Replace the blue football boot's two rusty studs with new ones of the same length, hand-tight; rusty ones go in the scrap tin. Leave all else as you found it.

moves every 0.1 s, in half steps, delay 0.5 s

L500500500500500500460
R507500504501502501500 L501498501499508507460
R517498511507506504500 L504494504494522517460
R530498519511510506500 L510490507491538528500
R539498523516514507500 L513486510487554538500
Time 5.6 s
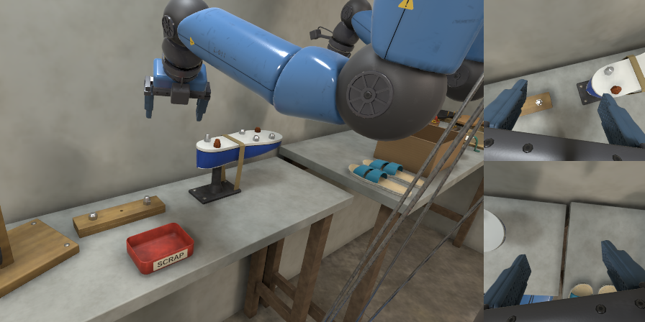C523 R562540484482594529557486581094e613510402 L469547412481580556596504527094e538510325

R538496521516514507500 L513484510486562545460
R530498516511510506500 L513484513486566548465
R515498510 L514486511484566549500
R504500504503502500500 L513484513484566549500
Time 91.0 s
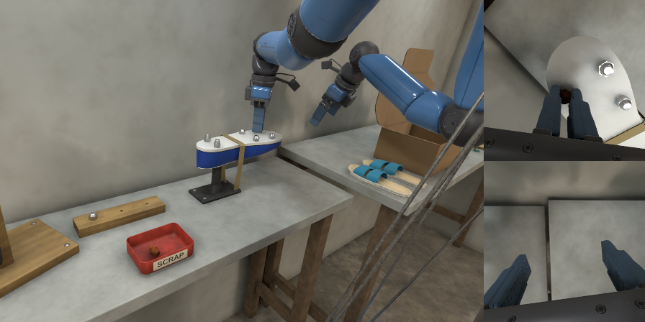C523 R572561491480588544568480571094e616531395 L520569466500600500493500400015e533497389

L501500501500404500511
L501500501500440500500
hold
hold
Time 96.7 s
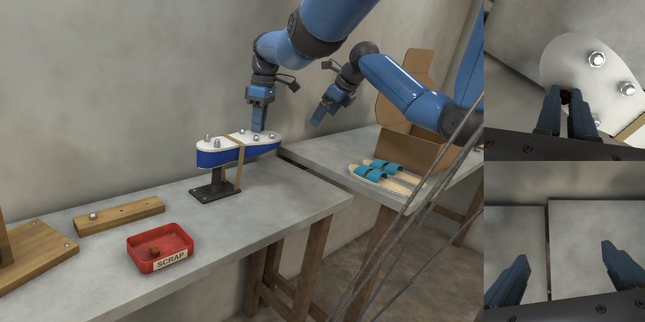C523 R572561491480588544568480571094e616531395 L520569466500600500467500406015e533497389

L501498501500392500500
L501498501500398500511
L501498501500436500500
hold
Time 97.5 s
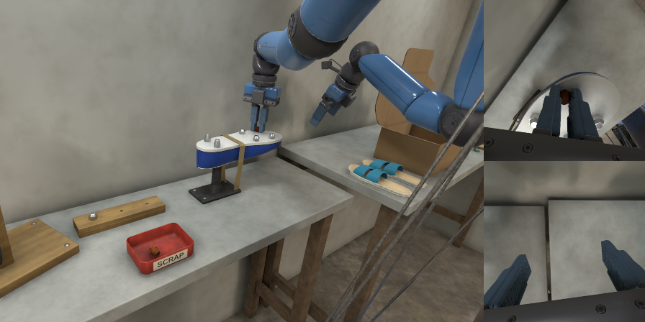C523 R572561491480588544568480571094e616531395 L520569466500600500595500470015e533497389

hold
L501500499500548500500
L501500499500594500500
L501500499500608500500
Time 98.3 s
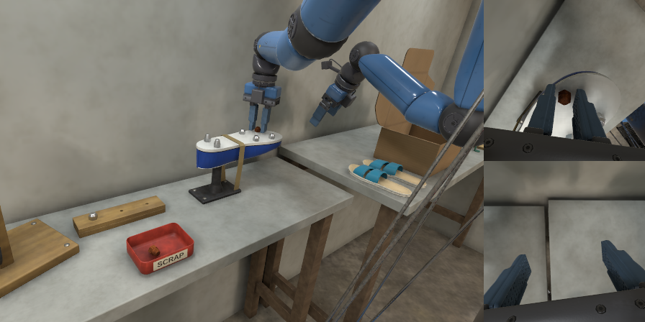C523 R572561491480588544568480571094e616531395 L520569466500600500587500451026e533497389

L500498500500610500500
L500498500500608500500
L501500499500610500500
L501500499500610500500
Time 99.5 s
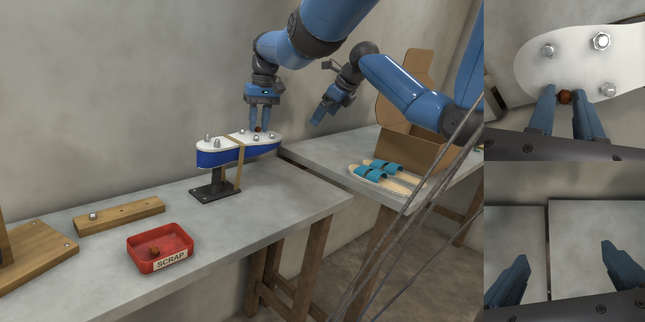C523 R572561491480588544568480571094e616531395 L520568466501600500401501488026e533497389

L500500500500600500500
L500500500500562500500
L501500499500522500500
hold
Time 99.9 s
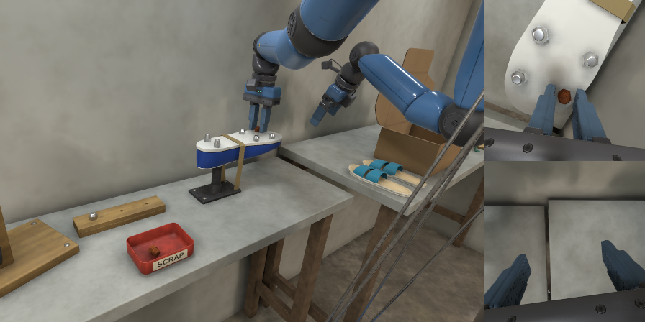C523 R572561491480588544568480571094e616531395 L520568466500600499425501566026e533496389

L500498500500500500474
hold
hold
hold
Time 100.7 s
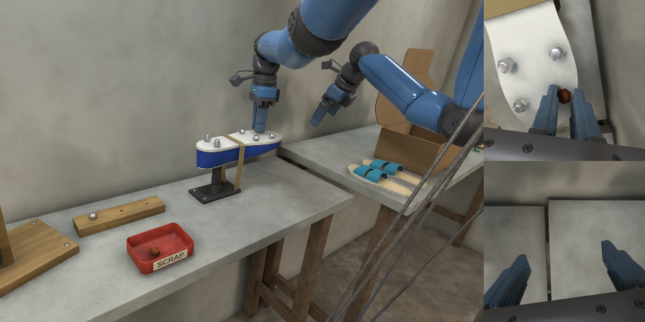C523 R572561491480588544568480571094e616531395 L520568466500600499475501597015e533496389

L500500500501412501500
L500500500500396500500
L500500500500392500500
L500500500500392500500
L501500499500390500500
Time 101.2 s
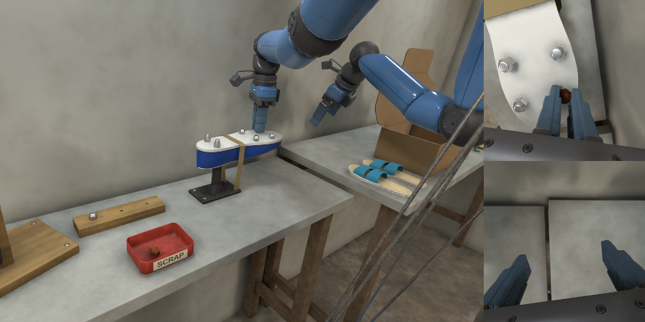C523 R572561491480588544568480571094e616531395 L520568466500600499472501596015e533496389

L501500499500390500500
L501500499500392500500
L501500499500392500500
L501500499500390500500
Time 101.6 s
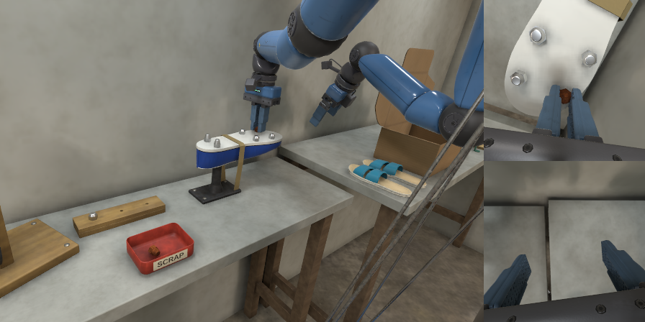C523 R572561491480588544568480571094e616531395 L520568466500600499415501552015e533496389

L501500499500390500500
L501500499500392500500
L501500499500392500500
L503500500500390500500
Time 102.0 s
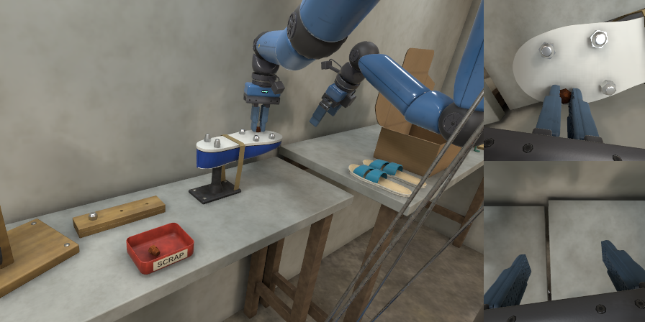C523 R572561491480588544568480571094e616531395 L520568466501600500404501471015e533497389

L503500500500390500500
L503500500500392500500
L503500500500392500500
L501500501500390500500
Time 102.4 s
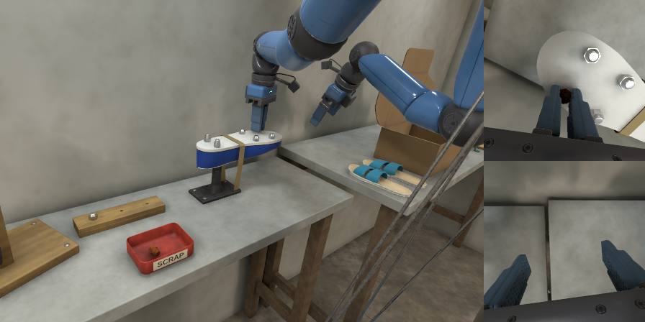C523 R572561491480588544568480571094e616531395 L520568466500600500457501410015e533497388

L501500501500392500500
L501500501500398500511
L501500501500436500500
hold
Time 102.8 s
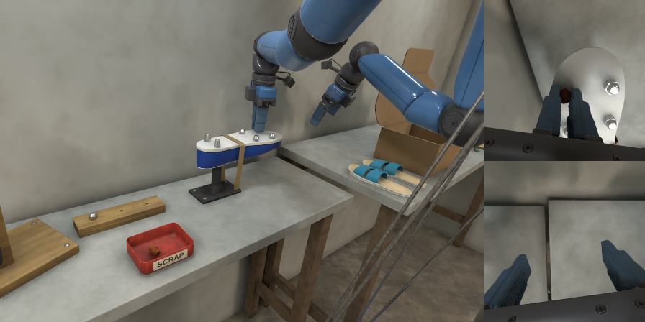C523 R572561491480588544568480571094e616531395 L520568466500600500539500408015e533497388

hold
L500498500500508500500
L500498500500546500500
L500500500501588499500
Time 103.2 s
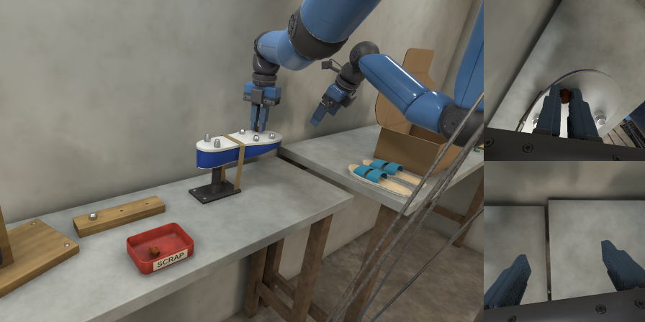C523 R572561491480588544568480571094e616531395 L520568466500600500594500465015e533497389

L500500500501606499500
L499500499500608500500
L500498500500610500500
L500498500500610500500
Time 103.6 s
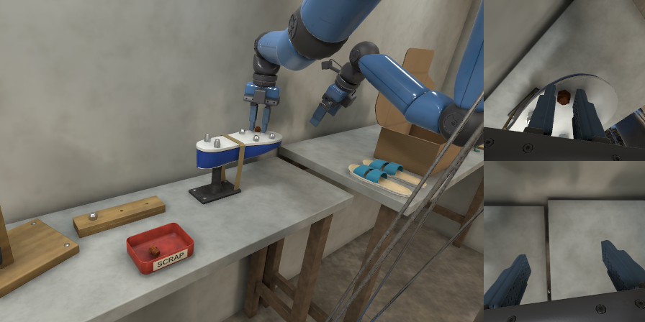C523 R572561491480588544568480571094e616531395 L520568466500600500596500471026e533497389

L500500500500610500500
L500500500500608500500
L500498500500608500500
L501498499500610500500
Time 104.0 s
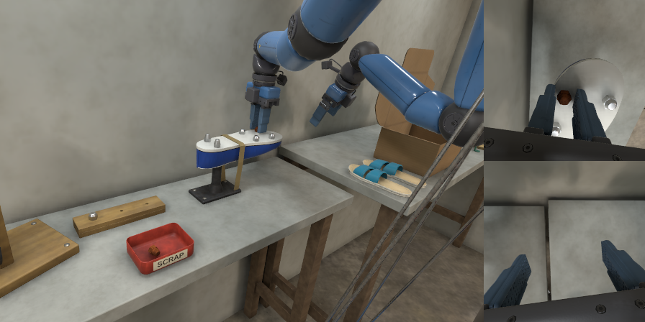C523 R572561491480588544568480571094e616531395 L520568466500600500560500420026e533497388

L501500499500610500500
L500500500500610500500
L500500500500608500500
L500500500500608500500
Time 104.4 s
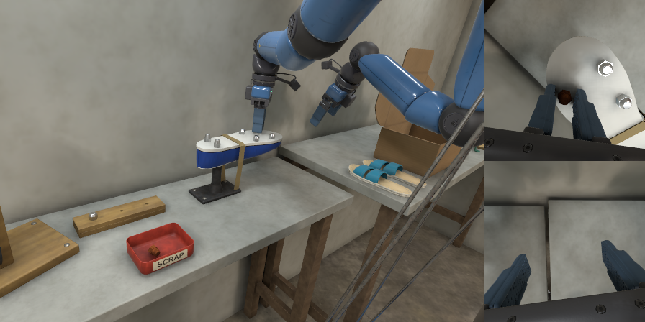C523 R572561491480588544568480571094e616531395 L520568466500600500471500404026e533497388

L500500500500610500500
L500498500500610500500
L500498497500608500500
L499500499500608500500
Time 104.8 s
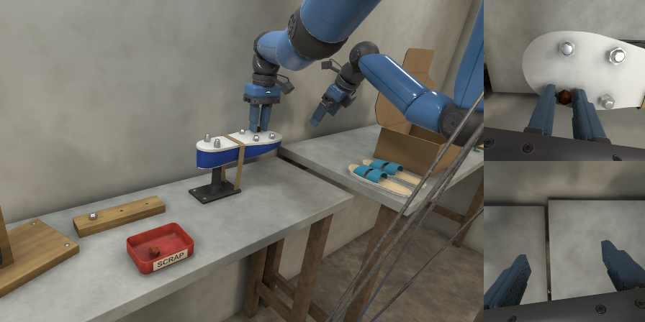C523 R572561491480588544568480571094e616531395 L520568466500600500409500458026e533497389

L500500500500608500500
L500498500500602500500
L500500500500564500500
L500500500
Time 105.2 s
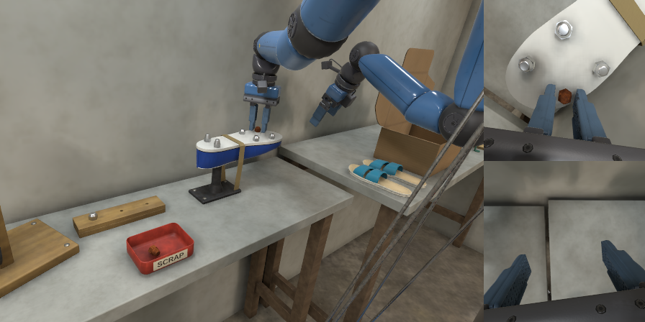C523 R572561491480588544568480571094e616531395 L520568466500600500408500540026e533497389

hold
L501500499500500500474
hold
hold
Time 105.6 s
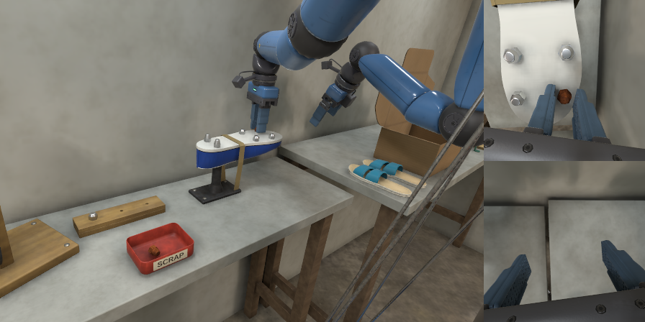C523 R572561491480588544568480571094e616531395 L520568466500600500466500594026e533497389

hold
hold
hold
hold
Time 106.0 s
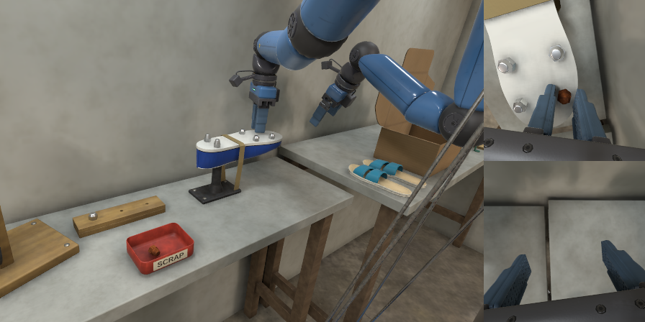C523 R572561491480588544568480571094e616531395 L520568466500600500475500597026e533497389

hold
L500498500500454500500
L500498500500406500500
L500498500500392500500
L500498500500392500500
L500498500500390500500
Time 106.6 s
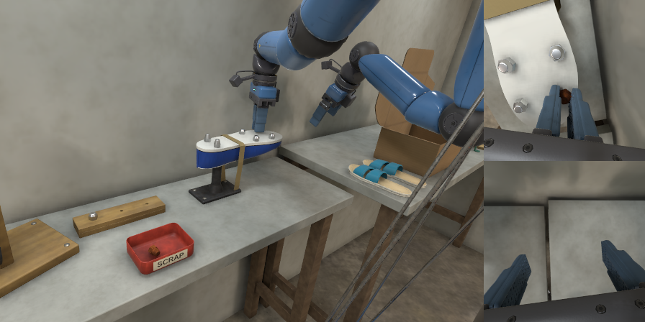C523 R572561491480588544568480571094e616531395 L520568466500600499475501597015e533497389

L501498499500390500500
L501498499500392500500
L501498499500392500500
L501498499500390500500
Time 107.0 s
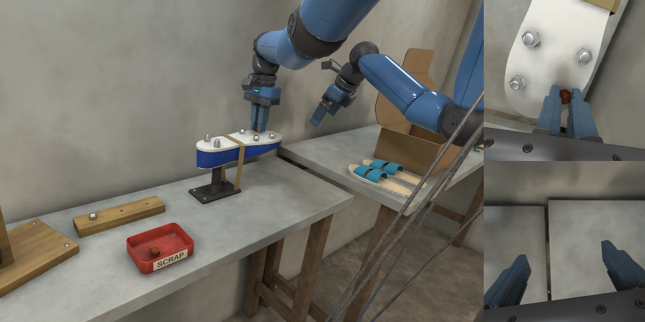C523 R572561491480588544568480571094e616531395 L520568466501600500420501561015e533496389

L501498499500390500500
L501498499500392500500
L501498499500392500500
L501498499500390500500
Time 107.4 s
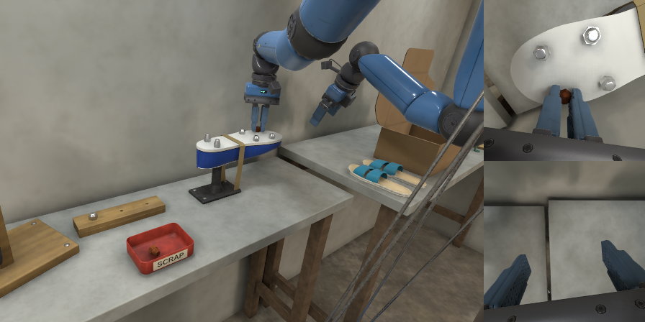C523 R572561491480588544568480571094e616531395 L520568466501600500402501482015e533497388

L503498500500390500500
L503498500500392500500
L503498500500392500500
L503498500500392500500
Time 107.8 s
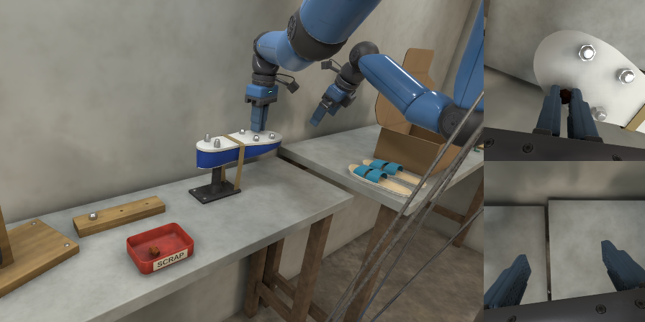C523 R572561491480588544568480571094e616531395 L520568466500600501448501415015e533497388

L501498501500390500500
L501498501500390500500
L501498501501400499511
L501498501501438499500
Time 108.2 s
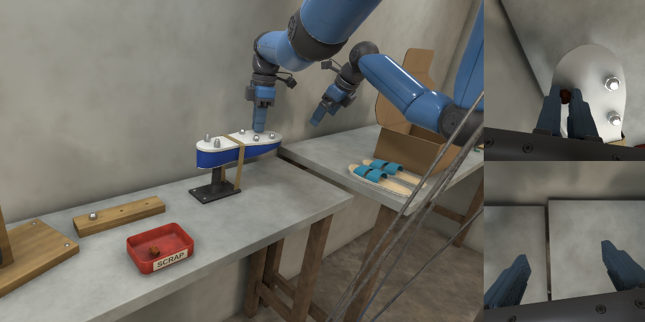C523 R572561491480588544568480571094e616531395 L520568466500600501529501404015e533497388

L501498501500478500500
hold
hold
hold
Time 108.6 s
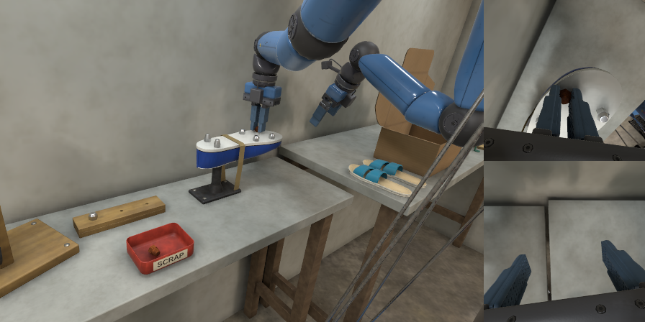C523 R572561491480588544568480571094e616531395 L520568466499600500590500457015e533497388

L499500499500508500500
L499500499500546500500
L500500500500588500500
L500500500500606500500
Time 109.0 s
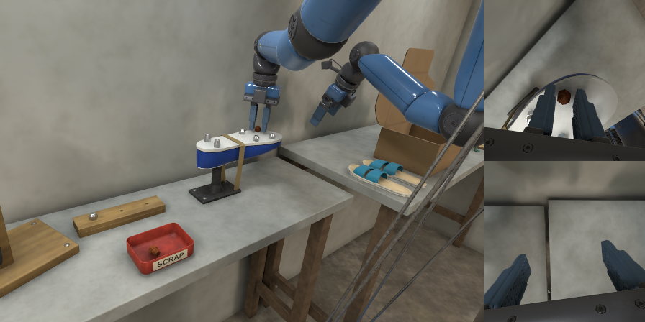C523 R572561491480588544568480571094e616531395 L520568466500600500597500474026e533497388

L500500500500608500500
L500500500500608500500
L501498499500608500500
L501498499500610500500
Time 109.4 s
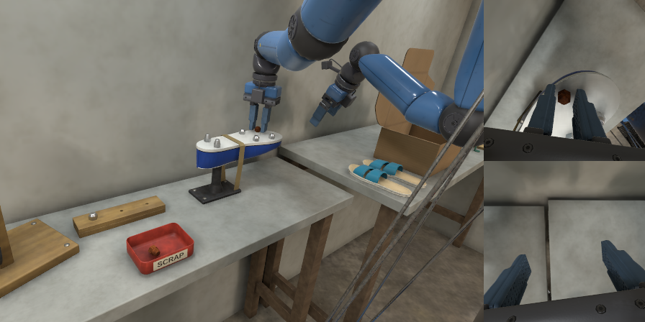C523 R572561491480588544568480571094e616531395 L520568466500600500587500451026e533497388

L500500500500610500500
L500500500500610500500
L500500500499608499500
L501500499499608499500
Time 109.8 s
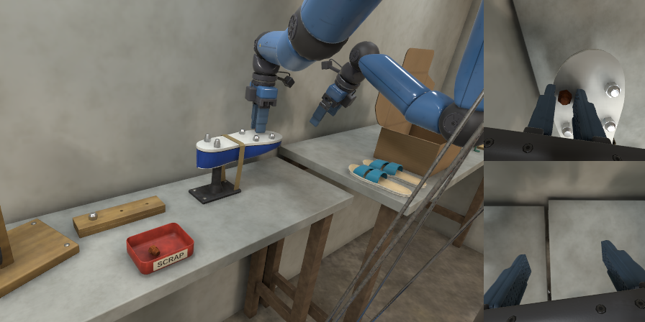C523 R572561491480588544568480571094e616531395 L520568467500600501523501403026e533497388

L500498500500610500500
L499498499500610500500
L500498500500608500500
L500500500500608500500
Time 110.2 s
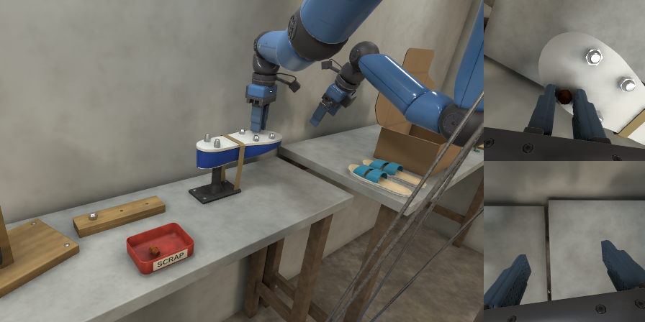C523 R572561491480588544568480571094e616531395 L520568466500600501442501418026e533497388

L500500500500608500500
L500500500500610500500
L501500499500610500500
L501500499500610500500
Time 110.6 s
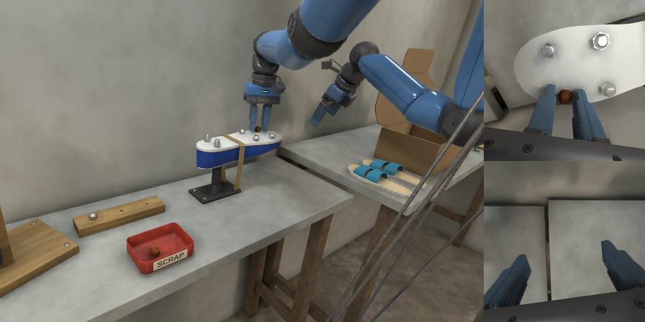C523 R572561491480588544568480571094e616531395 L520568466501600500401501488026e533497389

L500498500500600500500
L500498500500562500500
hold
hold
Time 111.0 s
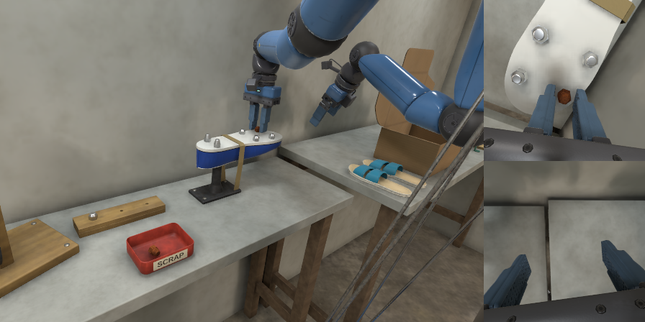C523 R572561491480588544568480571094e616531395 L520568466500600499425501566026e533496389

L500500500500500500474
hold
hold
hold
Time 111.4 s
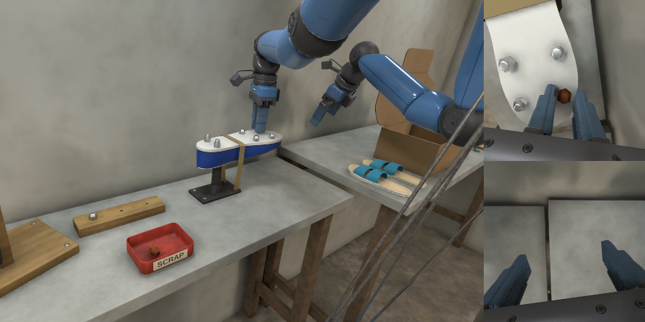C523 R572561491480588544568480571094e616531395 L520568466500600499474501597026e533496389

hold
hold
L500498500500492500500
L500498500500454500500
L500498500501412501500
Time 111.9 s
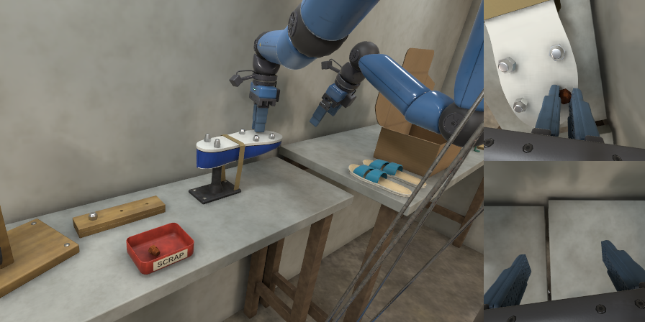C523 R572561491480588544568480571094e616531395 L520568466500600499475501597015e533496389

L500498500501394501500
L500498500500392500500
L500498500500392500500
L501498499500390500500
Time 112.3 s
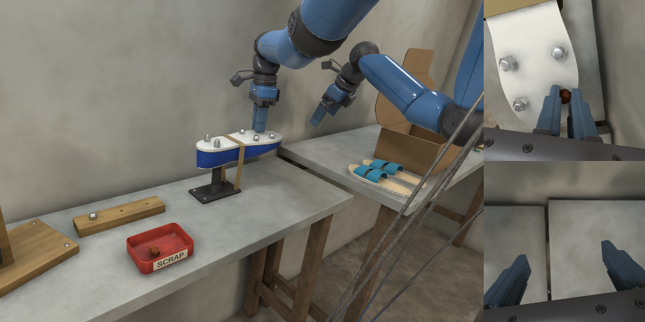C523 R572561491480588544568480571094e616531395 L520568466500600499467501594015e533496389

L501498499500390500500
L501498499500392500500
L501498499500392500500
L501498499500390500500
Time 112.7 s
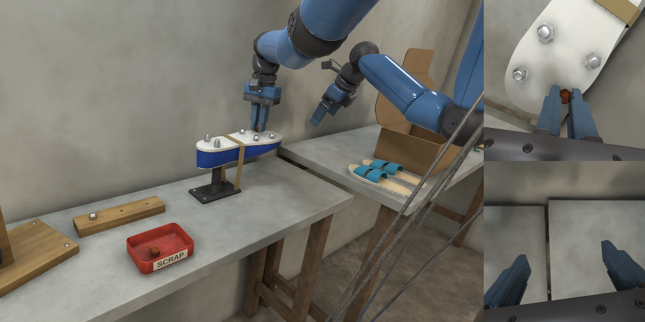C523 R572561491480588544568480571094e616531395 L520568467500600499410501543015e533496389

L501498499500390500500
L501498499500392500500
L501498499500392500500
L503498500500390500500
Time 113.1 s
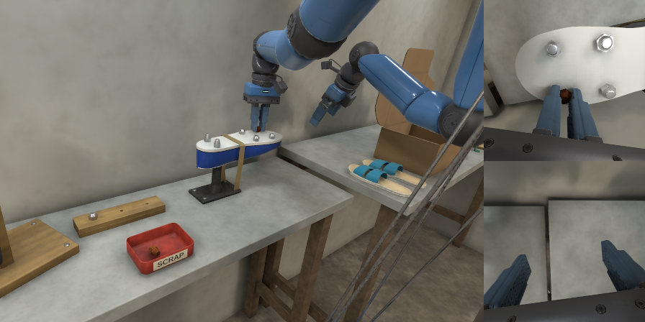C523 R572561491480588544568480571094e616531395 L520568467501600500408501461015e533497389

L503498500500390500500
L503498500500392500500
L503498500500392500500
L503498500500392500500
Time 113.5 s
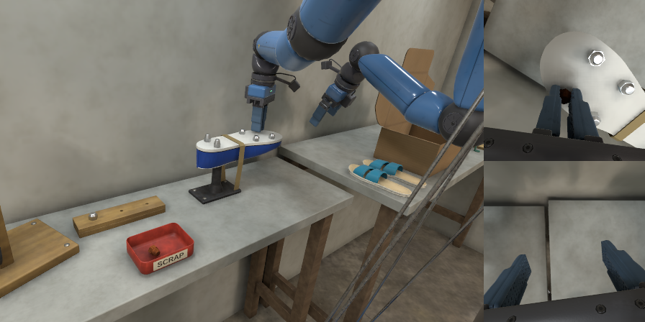C523 R572561491480588544568480571094e616531395 L520568466500600501467501406015e533497388

L501498501500390500500
L501498501500398500511
L501498501500438500500
L501498501500480500500
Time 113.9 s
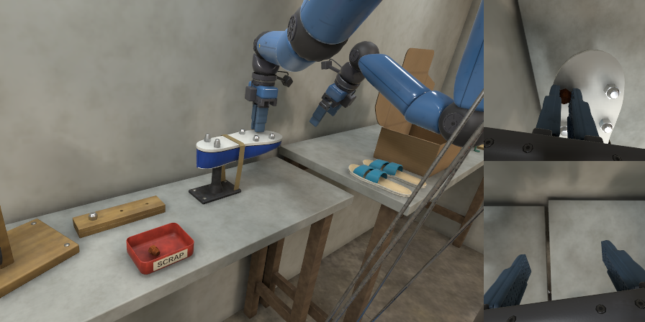C523 R572561491480588544568480571094e616531395 L520568466500600501548501412015e533498388

hold
hold
hold
hold
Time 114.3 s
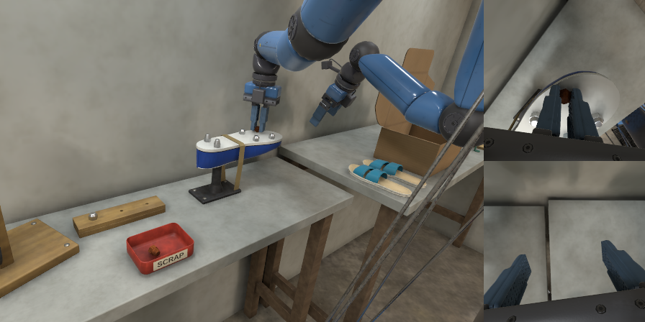C523 R572561491480588544568480571094e616531395 L520568466499600500595501470015e533497388

hold
L499500499
hold
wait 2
L501500499500546500500
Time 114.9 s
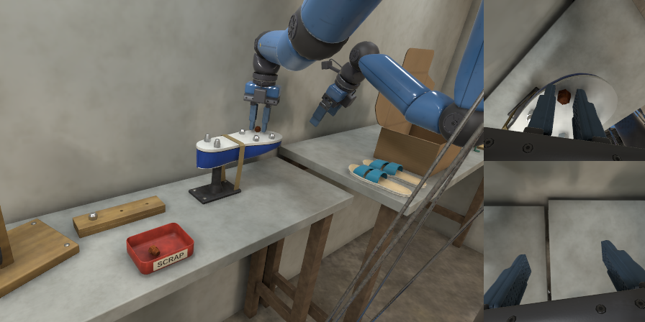C523 R572561491480588544568480571094e616531395 L520568466500600500596500474026e533497388

L500500500500592500500
L501498501500606500500
L500498500500608500500
L501500499500610500500
L501500499500608500500
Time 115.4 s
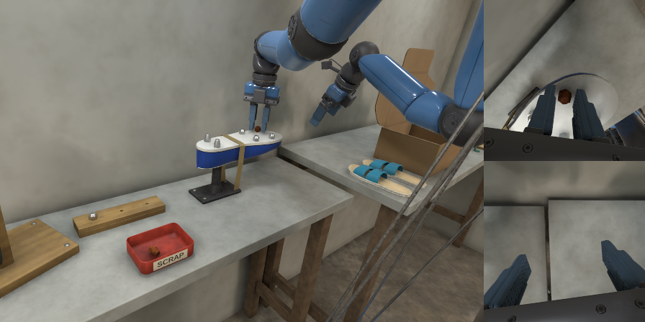C523 R572561491480588544568480571094e616531395 L520568466500600500596500474026e533497388

L500500500500608500500
L500500500500610500500
L500498500499610499500
L500498500499608499500
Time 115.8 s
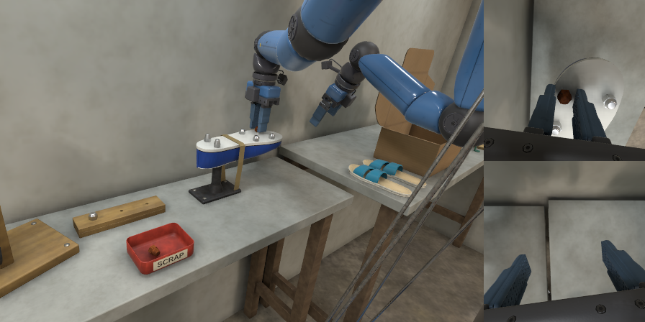C523 R572561491480588544568480571094e616531395 L520568466500600500551501414026e533497388

L500500500500608500500
L500500500500610500500
L500498500500610500500
L500498500500608500500
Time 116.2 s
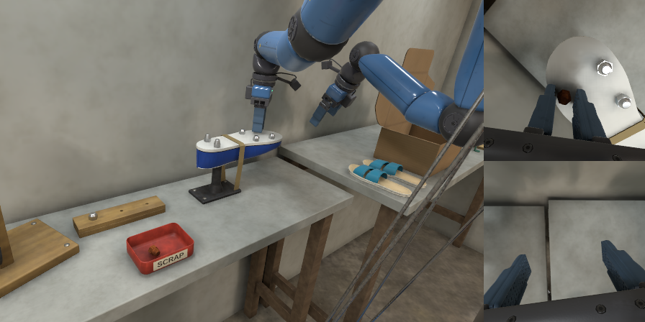C523 R572561491480588544568480571094e616531395 L520568466500600501470501405026e533498388

L501500499500608500500
L500498500500610500500
L500498500500610500500
L500500500500608500500
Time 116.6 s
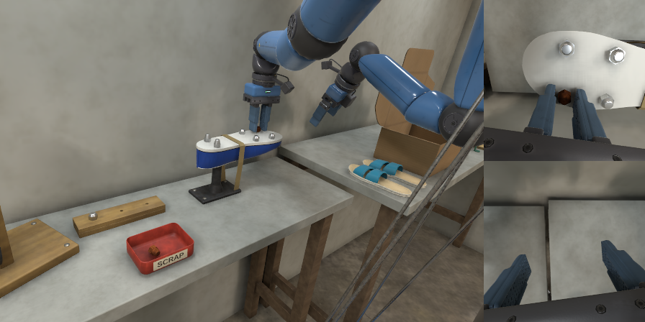C523 R572561491480588544568480571094e616531395 L520568466501600500409500458026e533497389

L500500500500608500500
L500498500500602500500
L500500497500562500500
L500500497500520500500
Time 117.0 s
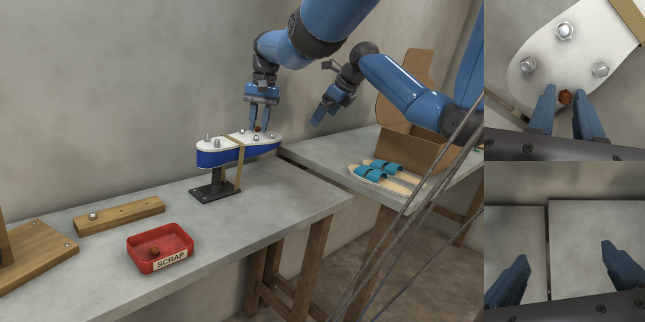C523 R572561491480588544568480571094e616531395 L520568466500600499408500539026e533497389

L500500500
L500498500500500500474
L500498500
L500500500
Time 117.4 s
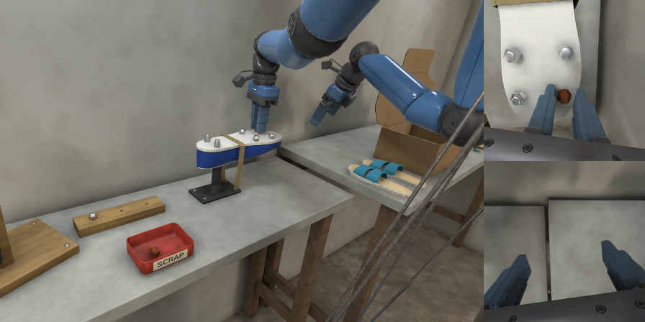C523 R572561491480588544568480571094e616531395 L520568466500600499466501594026e533496389

hold
hold
hold
hold
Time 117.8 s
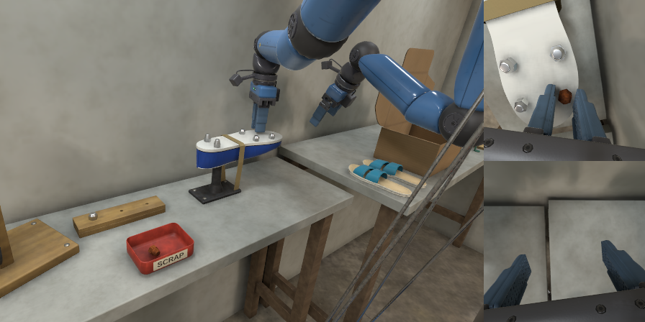C523 R572561491480588544568480571094e616531395 L520568466500600499475501597026e533497389

hold
L501500499500492500500
L501500499500454500500
L501498499500414500500
L501498499500396500500
L501498499500392500500
